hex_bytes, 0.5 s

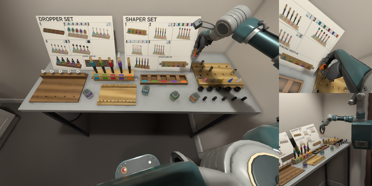R 312 372 522, -2 100 4, 16 -3 99, 11, tips 15 34 124, 25 59 126, 6 60 125, -10 41 57, -22 41 52. Base. Camera 533, 0 83 55, 100 0 0

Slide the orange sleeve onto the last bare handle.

D605D168D800802806FFF8008008008008008008008008007F480C7F4800800800800800800
